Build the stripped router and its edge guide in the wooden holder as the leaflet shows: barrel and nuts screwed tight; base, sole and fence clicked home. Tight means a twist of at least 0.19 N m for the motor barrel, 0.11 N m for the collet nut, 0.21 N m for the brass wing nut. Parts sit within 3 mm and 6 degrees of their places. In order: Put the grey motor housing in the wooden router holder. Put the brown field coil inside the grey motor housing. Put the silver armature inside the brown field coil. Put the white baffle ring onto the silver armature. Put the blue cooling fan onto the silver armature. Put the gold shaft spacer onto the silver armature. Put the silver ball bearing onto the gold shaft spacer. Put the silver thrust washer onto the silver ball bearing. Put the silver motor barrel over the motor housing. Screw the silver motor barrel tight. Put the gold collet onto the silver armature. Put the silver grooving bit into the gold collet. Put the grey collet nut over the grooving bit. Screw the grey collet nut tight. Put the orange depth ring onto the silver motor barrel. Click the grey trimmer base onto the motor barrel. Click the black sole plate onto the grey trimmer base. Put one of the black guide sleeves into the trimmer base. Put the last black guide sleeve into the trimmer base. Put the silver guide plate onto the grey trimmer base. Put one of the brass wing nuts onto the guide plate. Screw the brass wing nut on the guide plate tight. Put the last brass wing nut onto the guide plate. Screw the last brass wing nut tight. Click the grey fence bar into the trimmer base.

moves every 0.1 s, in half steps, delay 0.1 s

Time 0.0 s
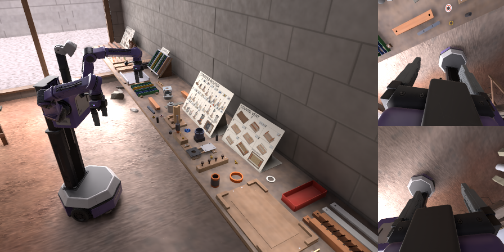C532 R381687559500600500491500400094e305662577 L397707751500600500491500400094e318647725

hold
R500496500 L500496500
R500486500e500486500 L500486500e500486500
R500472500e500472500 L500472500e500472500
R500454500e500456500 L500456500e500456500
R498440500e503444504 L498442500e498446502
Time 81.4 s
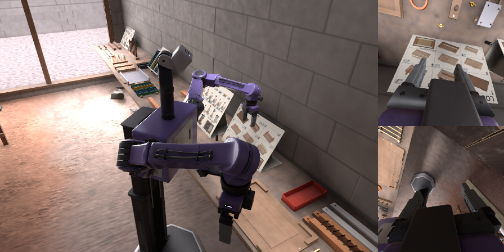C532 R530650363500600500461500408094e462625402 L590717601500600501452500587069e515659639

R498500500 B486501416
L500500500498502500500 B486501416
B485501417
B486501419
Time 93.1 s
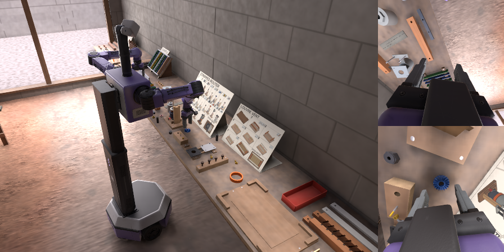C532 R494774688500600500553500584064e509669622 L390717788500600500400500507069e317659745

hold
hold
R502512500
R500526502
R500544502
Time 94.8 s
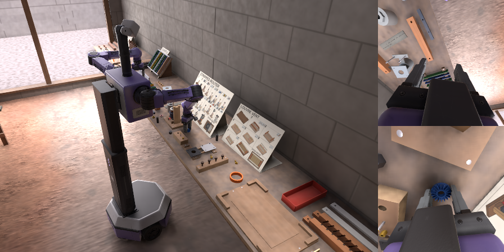C532 R494786688500600501552499585046e508677625 L390717788500600500400500507069e317659745

R500500498500500500490
R500500498500502500490
R500500500e497496508
hold
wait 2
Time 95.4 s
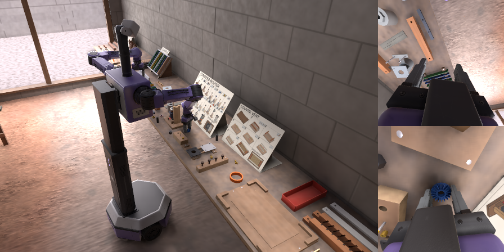C532 R494786688500600501553500585046e508676626 L390717788500600500400500507069e317660745

hold
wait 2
R500476500
R500452500
R500424500
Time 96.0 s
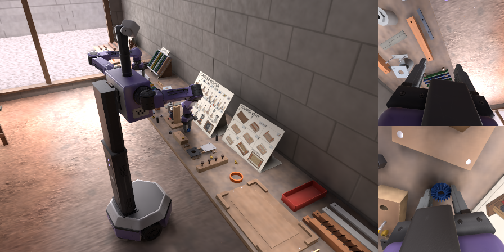C532 R494785688500600501553499585046e508676626 L390717788500600500400500507069e317660745

R500408498
R500398500
R498396500
R495394505
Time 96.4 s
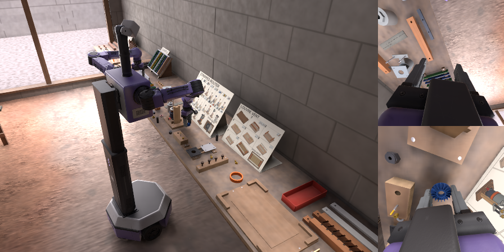C532 R494772688500600501553499585046e509667622 L390717788500600500400500507069e317660745

R488390512
R477388525501498504500
R465388537503500506500
R451392553505500509500
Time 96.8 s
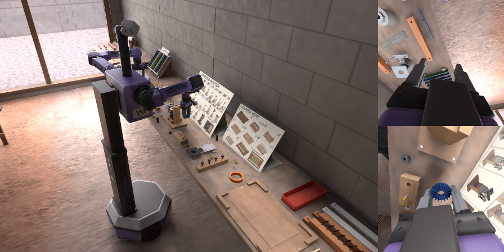C532 R492753691499600501553499585046e508657619 L390717788500600500400500507069e317660745

R439398567506500511500
R429408581508500513500
R420420592508500515500
R411440601510500517500
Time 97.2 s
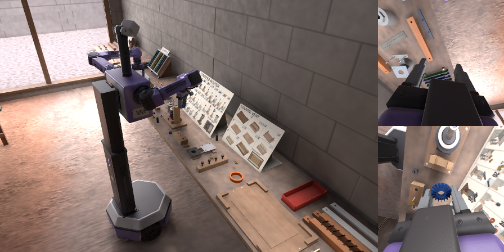C532 R482737701494600504553499585046e505652622 L390717788500600500400500507069e317660745

R406458606511500519500
R404478606513500518500
R409492602512500516500
R428512579510500513500
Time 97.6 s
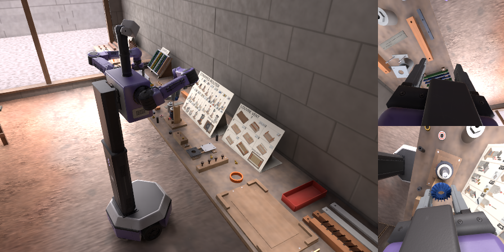C532 R468731718485598509553500585046e500653633 L389717788500600500400500507069e317660745

R453524553
R476524528
hold
hold
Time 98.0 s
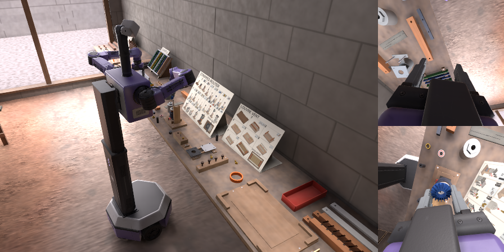C532 R460733726480597512553500585046e496658642 L389717788500600500400500507069e317660745

hold
hold
R515506490e509498489
R529510480500500502500e515496480
R537512477e519496475
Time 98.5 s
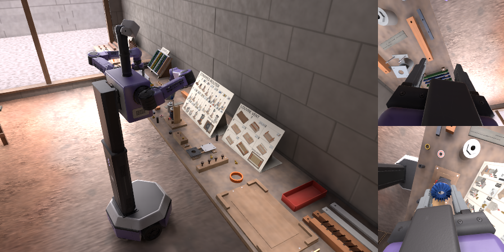C532 R460734726480597513553500585046e496659642 L389717788500600500400500507069e317660745

R531512479e516502482
R520512487
R509512493
R502508498
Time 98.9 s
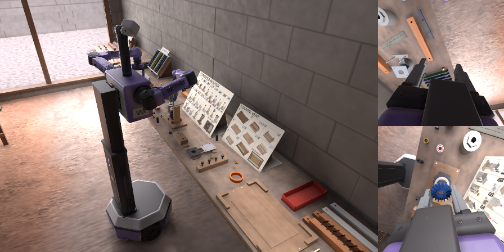C532 R465736723479597513553500585046e498659638 L390717788500600500400500507069e317659745

R500506500
R498502502
R496502503500500498500
R496500503494500487500
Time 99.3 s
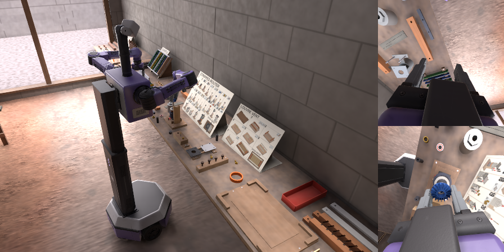C532 R465737723479597513553500585046e499659638 L389717788500600500400500507069e317659745

R496502503486500476500
R498502500481500468500
R498504500479500467500
R500502500484500474500
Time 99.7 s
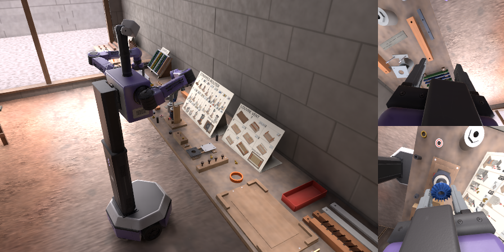C532 R465738723489599508553500585046e494657643 L390717788500600500400500507069e317659745

R502504500
R502504498
hold
hold
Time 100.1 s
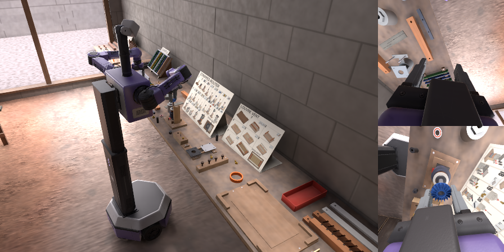C532 R465738723500600501553500585046e489654648 L389717788500600500400500507069e317659745

R500500500
hold
hold
R500516500
R502534500
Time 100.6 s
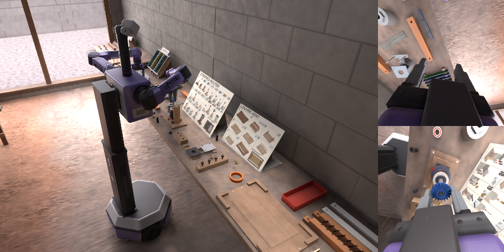C532 R465738723500600501553499585046e489654648 L389717788500600500400500507069e317659745

R502552500
R500564500
R500568500
R500566498
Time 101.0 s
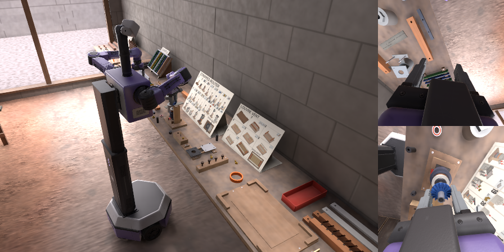C532 R465746723500600500553500585046e489658649 L389717788500600500400500507069e317659745

R500552500
R500534500
R500520500
hold
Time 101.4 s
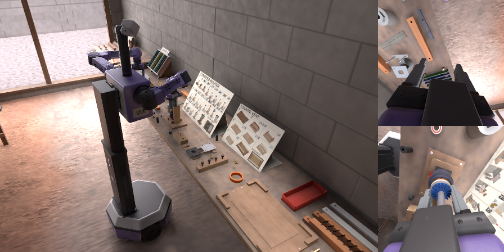C532 R465754723500600501553500585046e489663651 L390717788500600500400500507069e317659745

hold
hold
hold
R500502498500500500518
hold
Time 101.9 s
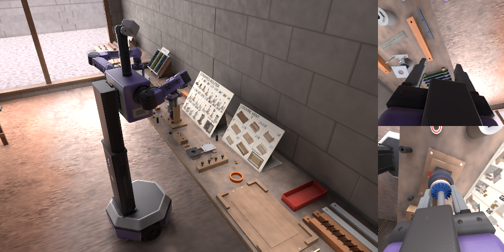C532 R465755723500600501553499585046e489664651 L389717788500600500400500507069e317659745

hold
hold
R500498500
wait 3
R500478500 L500500500500500500469
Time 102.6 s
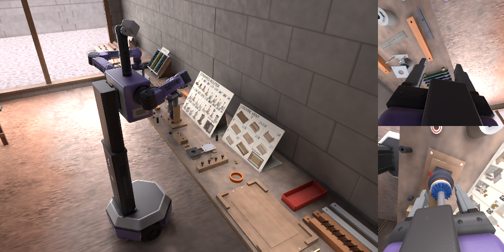C532 R465755723500600501553499585064e489664651 L390717788500600500400500507069e317659745

R502452498
R505418493500502500500
R514396484500506500500
R533396459498514500500
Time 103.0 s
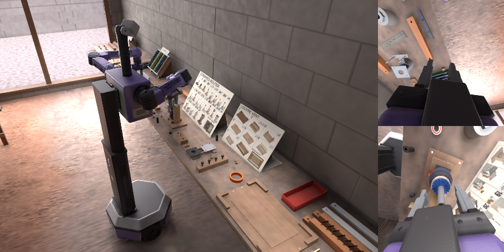C532 R466747723500600501553499585064e489660649 L389717788500600500400500507038e317659745

R555414434498524500500
R576442409498532500500
R588466393500538500500e557456391
R591484382500540500500e554464383
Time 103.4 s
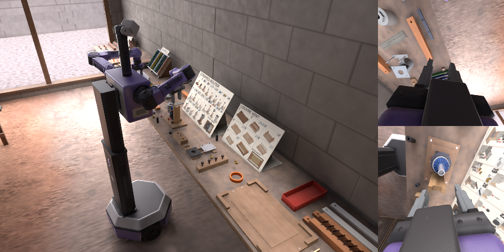C532 R472735715500600501562499579064e495651639 L389717788500600500400500507038e317659745

R588490379498540502500e548470380
R586492377498540502500
R583494375498540500500
R581494372498542500500
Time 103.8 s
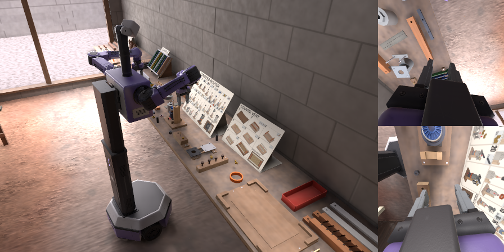C532 R488732694500600501579499562064e503645620 L389717788500600500400500507038e317660745

R579494370498542500500 L504502497
R574494366498542500500 L514514484
R570494367498540500500 L528532468
R566494366498540500500 L547556449
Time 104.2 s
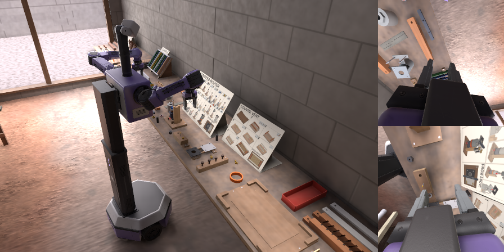C532 R500731674500600501590499543064e507644599 L390718787500600500400500507038e317660745

R566494364498542500500 L563576433500498500500
R561496362498542500500 L573588419
R559496360498542500500 L576594411
R555494359498542500500 L573596405
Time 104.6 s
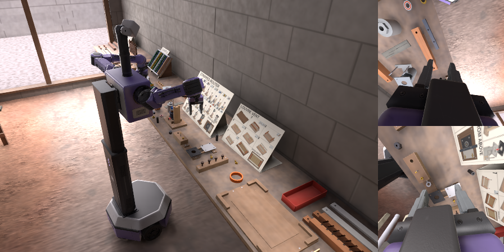C532 R511730653500600501598499522064e504646576 L400730776500600500400500506038e320662749

R551494358496542501500 L569598401500498498500
R549494358496542501500 L562598398
R543496359496542501500e434630378 L558598395500498498500
R541496359498542500500e426678391 L553598392
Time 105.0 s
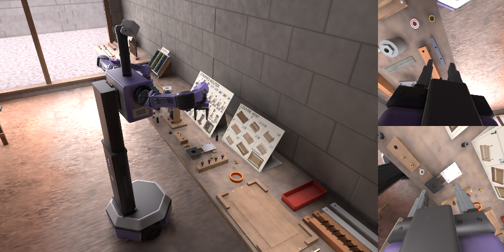C532 R519728631501600501600499499064e496654554 L411746761500600500400500505038e328669757

R535498360498544502500e417690415 L549598392500498498500
R532498356498546502500e410662438 L545602401
R530498352496548503500e409622454 L537604416
R527496349496548501500 L524596444
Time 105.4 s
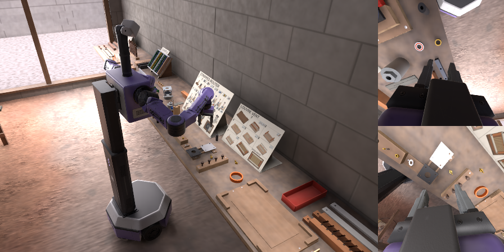C532 R525727609500600502597500477064e484682539 L418762745500600500400500504038e339680764

R526494353494546501500 L514580470
R522496370496540501500 L504552487
R518496395496532501500
R513498432
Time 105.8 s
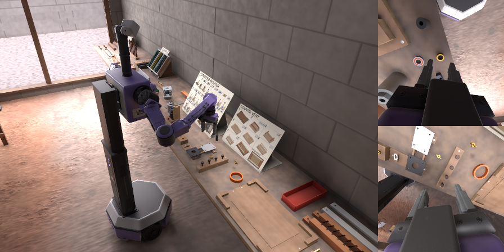C532 R529726588501600501589500455064e470694533 L421774739500600500400500504038e346689765

R507500463496512501500
hold
hold
hold
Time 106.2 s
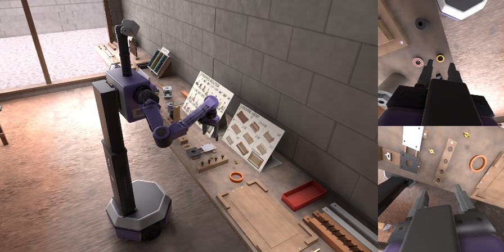C532 R530726581501600500586500449064e467695532 L421774739500600500400500504038e347689765

hold
L502512498e504514497
L504526497
L504544497
L504554497500498500500
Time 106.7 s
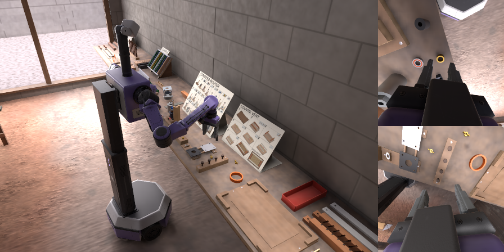C532 R530726581500600500586499448064e467695532 L421776739500600500400500504038e347690765

L502552498
L500544498
L500528500
hold
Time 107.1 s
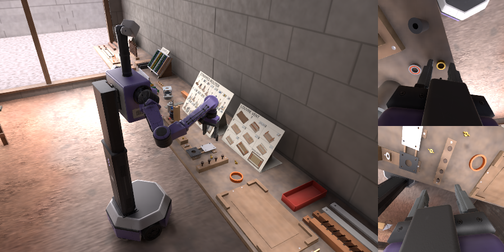C532 R530726581500600500586499448064e467695532 L421784739500600500400500503038e349694765

hold
hold
hold
L500500500500500500462
hold
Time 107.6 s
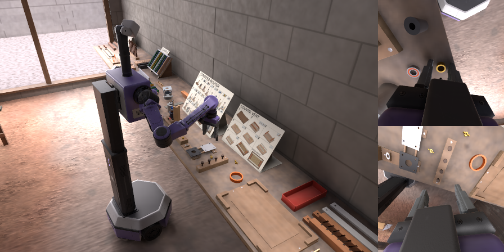C532 R530726581500600500586499448064e467695532 L421786739500600500400500503038e350695765

hold
hold
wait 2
L500478500
L502452500
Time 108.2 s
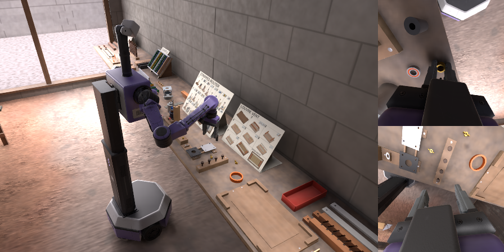C532 R530726581500600500586499448064e467695532 L421786739500600500400500503021e350695765

L512420498498500500500
L523400491496500501500
L544388486492500501500e515486508
L566384479490500501500
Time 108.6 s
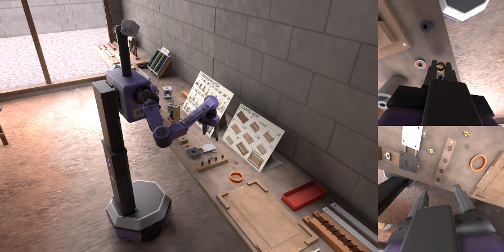C532 R530726581500600500586499448064e467695532 L423776738501600499400501503021e348691766

L585384472486500502500
L597384468484502500500
L602386463484502500500
L604388461484500500500e603504514
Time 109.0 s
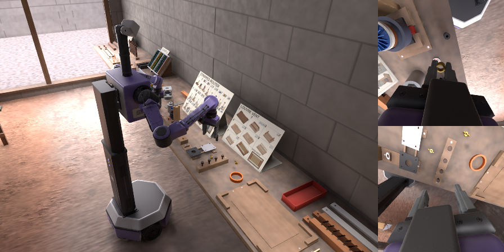C532 R530726581500600500586499448064e467695532 L434758735500600493400500503021e356691768

L605392457484500500500e612500508
L606396453482500501500e619494501
L606402451482500501500e619488495
L600416450484500500500e610484491
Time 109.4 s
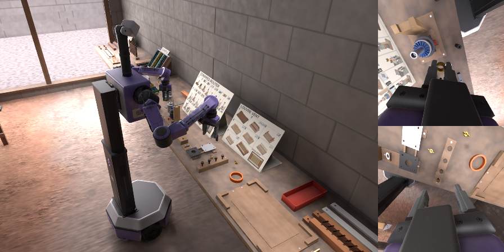C532 R530726581501600500586499448064e467695532 L453738727500599483400500503021e373691769

L575456461488500500500e583498486
L547498475
L523518489496500499500
L508518497
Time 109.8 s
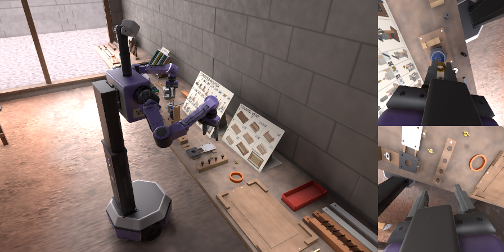C532 R531726581500600500586499448064e467695532 L465732721499597477400500503021e388690768

hold
hold
hold
hold
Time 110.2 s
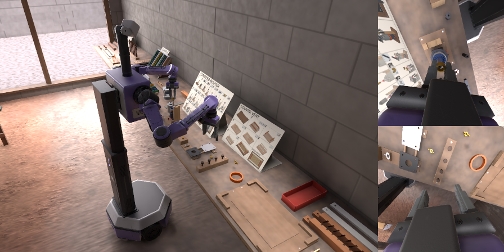C532 R530726581500600500586499448064e467695532 L465734721500597476400500503021e389692767

L501504504
L501506510
L502510514
L502512514
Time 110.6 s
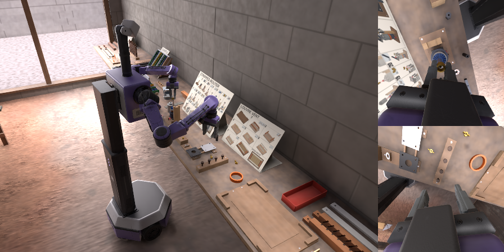C532 R530726581500600500586499448064e467695532 L465734722500597476400500503021e389692767

L501512510
L501510506
L500508502
hold
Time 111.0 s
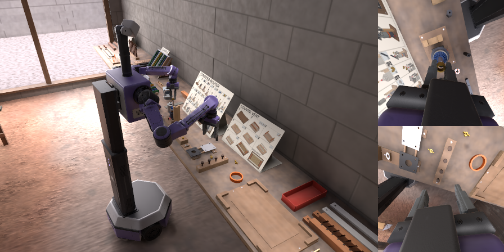C532 R530726581500600500586499448064e467695532 L466736723500597476400500503021e388693767

L499502496
L499502494502500500500
L499502494514500498500
L499502496526500498500
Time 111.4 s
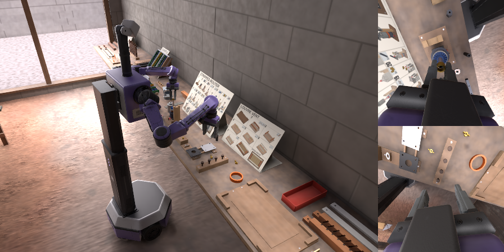C532 R530726581500600500586499448064e467695532 L465736723500597476400500503021e388693767

L500502498536500499500
L500502498540500498500
L500502500530500500500
L500504500
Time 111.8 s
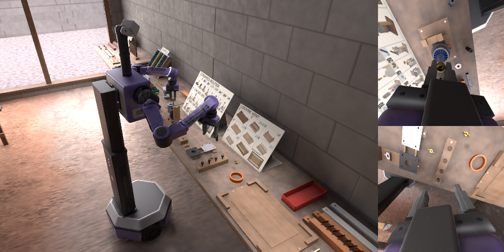C532 R530726581500600500586499448064e467695532 L465737723500600495400501503021e392691767

L500504502
L500504502502500500500
hold
L500500500
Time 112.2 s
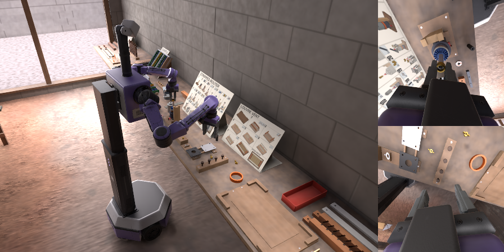C532 R530726581500600500586499448064e467695532 L465738723500600500400500503021e394689766

hold
hold
L498514500e497516496
L498530502
L498546502
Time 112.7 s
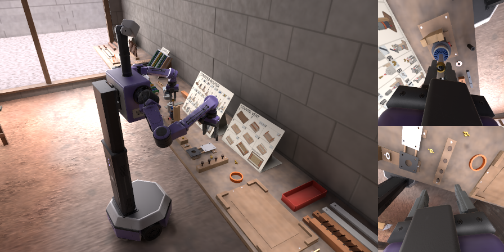C532 R530726581500600500586499448064e467695532 L465739723501600500400501503021e393690766

L500556502
L500558500
L500556500e495530493
L500544500e495528493
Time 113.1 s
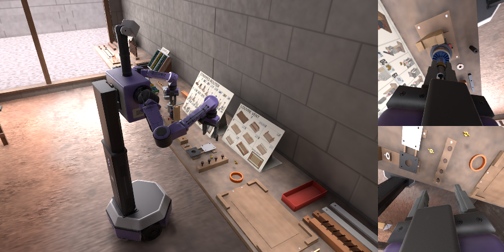C532 R530726581500600500586499448064e467695532 L465747723500600500400500503021e393694765

L500530500
hold
hold
hold
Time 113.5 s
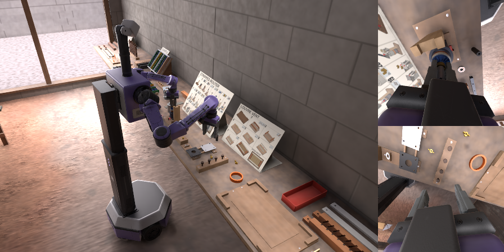C532 R530726581500600500586499448064e467695532 L465752723501600500400501503021e392698764

hold
L500500500500500500527
hold
hold
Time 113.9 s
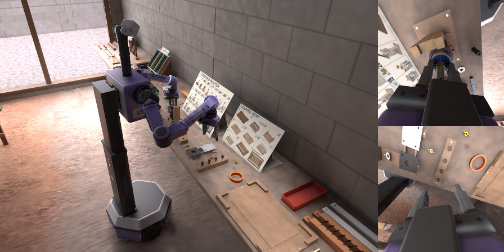C532 R530726581500600500586499448064e467695532 L465752723501600500400501503047e392698764

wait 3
L500478500
L500452500
L500416500e508458511
L496392503e508444513
